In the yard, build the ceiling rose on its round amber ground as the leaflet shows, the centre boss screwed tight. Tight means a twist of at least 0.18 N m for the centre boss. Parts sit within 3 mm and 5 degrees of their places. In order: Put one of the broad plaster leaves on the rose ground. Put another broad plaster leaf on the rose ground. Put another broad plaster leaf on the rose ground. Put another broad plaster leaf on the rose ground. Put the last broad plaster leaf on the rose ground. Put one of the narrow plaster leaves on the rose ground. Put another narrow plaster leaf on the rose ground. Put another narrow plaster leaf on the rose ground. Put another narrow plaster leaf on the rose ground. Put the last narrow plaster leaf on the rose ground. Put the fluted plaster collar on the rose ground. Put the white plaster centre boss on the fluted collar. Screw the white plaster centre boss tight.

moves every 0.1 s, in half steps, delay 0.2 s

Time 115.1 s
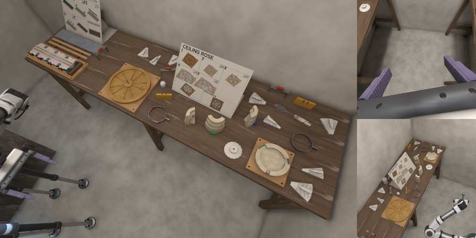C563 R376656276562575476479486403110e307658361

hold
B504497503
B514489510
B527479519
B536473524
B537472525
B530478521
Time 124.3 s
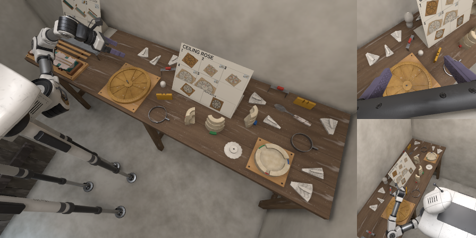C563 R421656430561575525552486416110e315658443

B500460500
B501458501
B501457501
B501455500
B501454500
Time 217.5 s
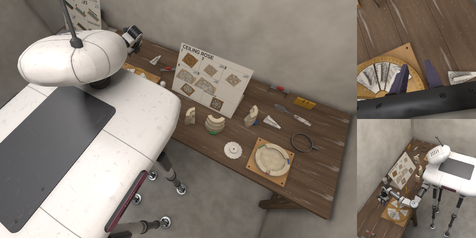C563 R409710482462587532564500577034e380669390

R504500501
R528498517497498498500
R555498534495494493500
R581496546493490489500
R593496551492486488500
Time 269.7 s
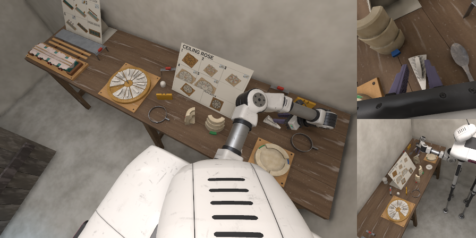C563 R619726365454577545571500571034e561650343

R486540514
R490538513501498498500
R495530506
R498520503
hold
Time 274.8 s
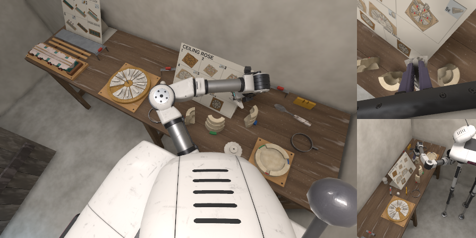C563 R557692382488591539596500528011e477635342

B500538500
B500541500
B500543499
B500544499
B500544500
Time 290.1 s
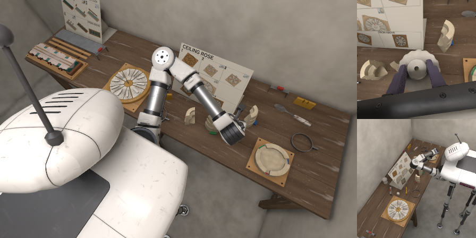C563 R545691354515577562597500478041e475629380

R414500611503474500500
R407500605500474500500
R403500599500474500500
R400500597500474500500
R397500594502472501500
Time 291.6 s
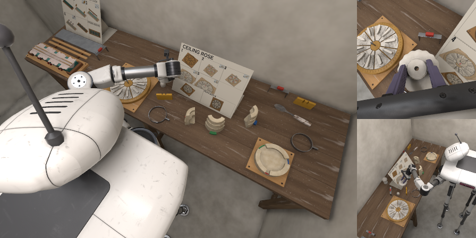C563 R464691424470576557589500546041e398637358

R370500550502476501500
R368500543502478501500
R366502534502478501500
R366508524502478501500
R370530519500480500500
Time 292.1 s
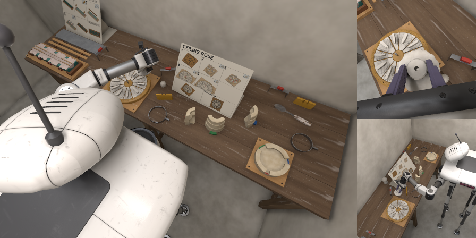C563 R430692436458576550577500564041e388640347

R382554516500482500500
R406586512502482501500
R435608507502484501500
R466604504500490500500
R487582500500494500500
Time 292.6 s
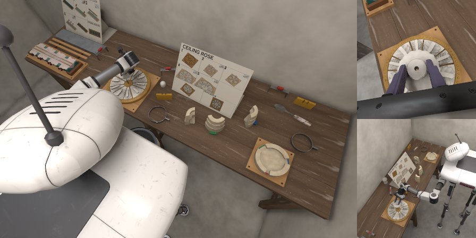C563 R402708440450576542565500576041e381650341

R500546500
hold
hold
R501500498
hold
hold
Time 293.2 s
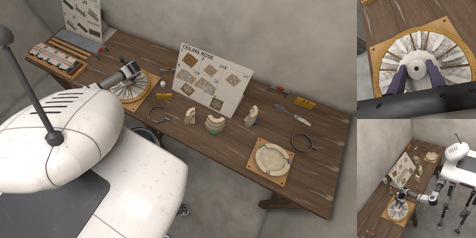C563 R401719440449576541563500578041e381656343

R500502503
R498504506
R498508506500500503500
R499508504
R502510501
R500510500
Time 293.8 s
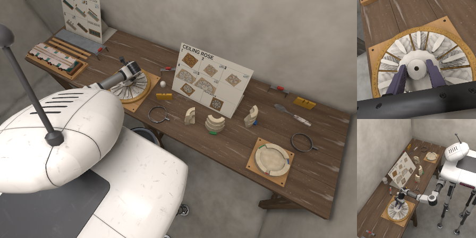C563 R400721441448575541563501578041e382657344

R500516500
R500520500500502500500
R500524500
R501526498
R501522498
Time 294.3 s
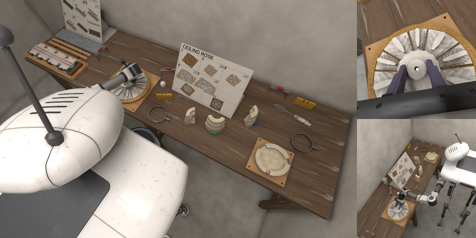C563 R400725441449575541564501577041e382659344

R500516500
R500508500
hold
hold
R500502500500500500517
hold
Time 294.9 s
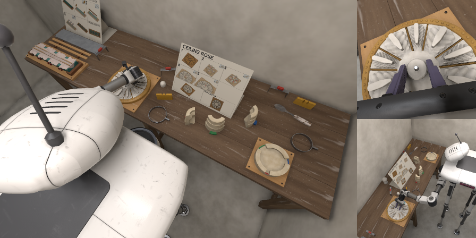C563 R401729441449575542564501577041e382661345

hold
hold
hold
hold
R500484500
R500456500
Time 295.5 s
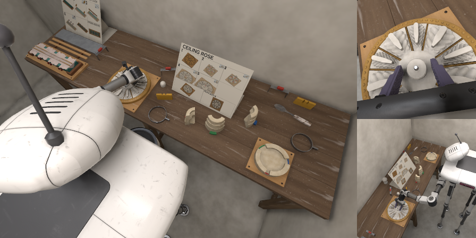C563 R401729441449575542564501577058e382661345

R513434500497498495500
R536432500492496488500
R562452499485494480500
R587480500480492477500
R600500500478492473500
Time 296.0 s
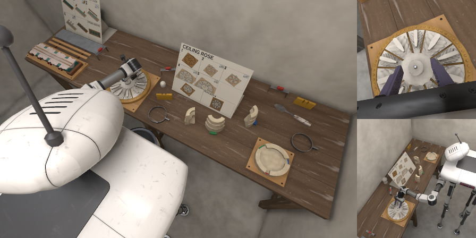C563 R409715441456583534561500579058e383655346

R601508499480492471500
R597508498480492471500
R597508498480492471500
R598508499480490471500
R601508499480490471500
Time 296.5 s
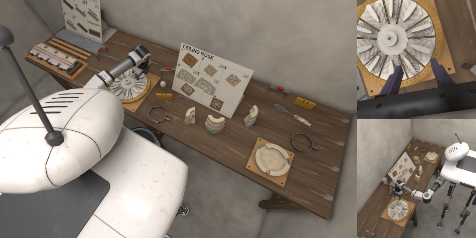C563 R435717441477596515555500583058e393659359

R601518499482492471500
R597532498484492472500
R575548499486494479500
R544554499493498487500
R516544500498498493500
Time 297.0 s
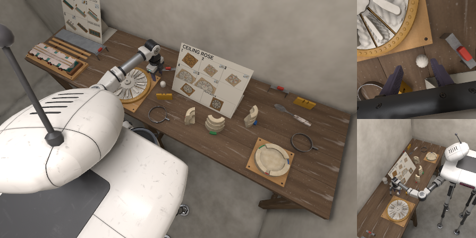C563 R458725440498600500550501587058e403668369

R504522498
R500506500500500500500
hold
hold
R500516500
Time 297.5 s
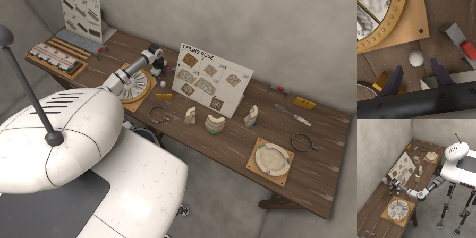C563 R459729440500600499549501587058e403671370

R500534500
R500546500502502501500
R500542500
R500534500
R500524500
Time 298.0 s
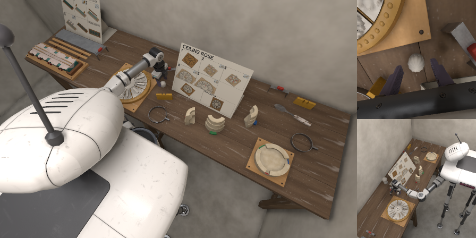C563 R459737440499600500550500586058e404675369

R500514500
hold
hold
R500498500501500498460
R500498500500500500460
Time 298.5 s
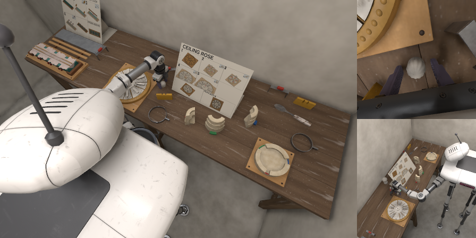C563 R459741440499600500550500586058e404676369

R500500500500500500460
R500500500500500500460
R498500499500500500461
hold
R500500500
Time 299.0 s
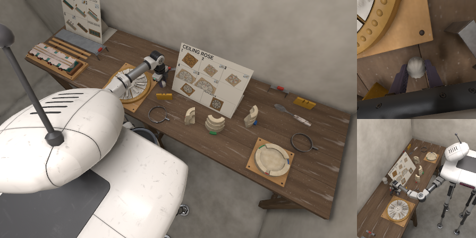C563 R459740440500600500550500587034e404676369

hold
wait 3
R500470500
R500436500
R497406500500494500500
R487400500500488500500
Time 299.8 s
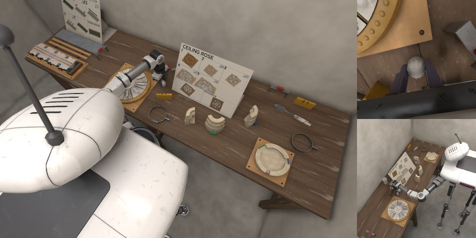C563 R459734440500600500550500586034e403673369

R456412501500484500500
R423434500498484499500
R402452501498482499500
R395462501500480500500
R393466502500478500500
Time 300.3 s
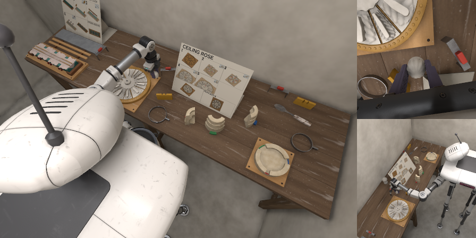C563 R445714440500600500539500592034e397663364

R392468501499478502500
R392468501499480502500
R395468501500480500500
R395474501500482500500
R398488500502484501500
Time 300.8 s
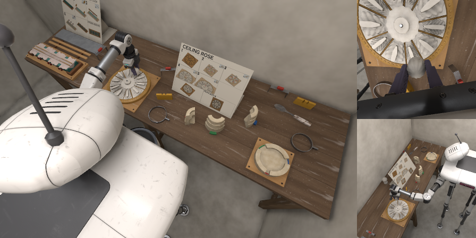C563 R415705440501600500519500598034e389658355

R426516500502490501500e487514487
R462536500
R487532500499498502500
hold
R500500500500500500500
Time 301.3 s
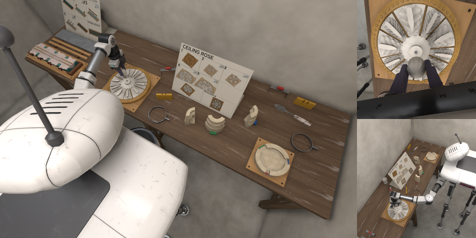C563 R402709440500600500513500599034e387661352

hold
R502504501
R502520501
R503536500
R501548498
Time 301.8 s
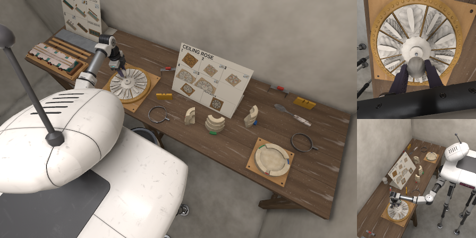C563 R402711440500600500513500599034e387662352

R500550500
R500542500501502498500
R500534500
R498524499500500500500
R500516500
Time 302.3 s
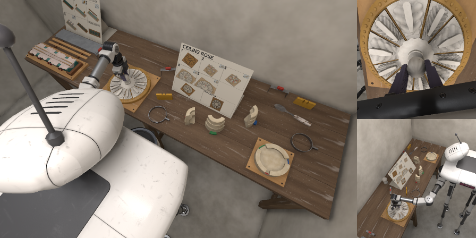C563 R402722440501600500513500599034e386667351

R502510501
R500508500
R502508501
R503506500
hold
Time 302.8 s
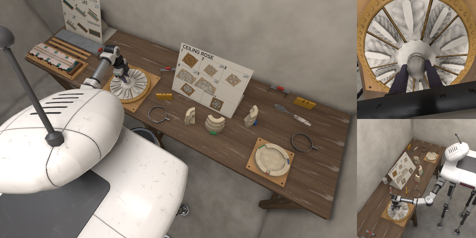C563 R402725440500600500513500599034e386668351

hold
R503506500500546500500
R503506500500592500500
R503506500498616499500
R503506500498618499500
R503506500498618499500
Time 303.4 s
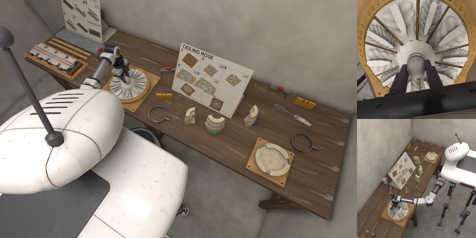C563 R402725440500600500551500586034e386668351

R501506498500618500500
R501506498500620500500
R501506498498614499500
R503506500498588499500
R503506500498560499500
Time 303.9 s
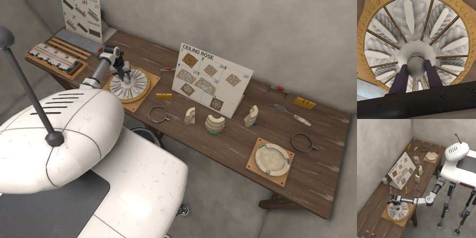C563 R402725440500600501600500499034e386667351

R503506500498544499500
R501506498498540499500
R501506498500540500500
R501506498500544500500
R500506500498570499500e502510501
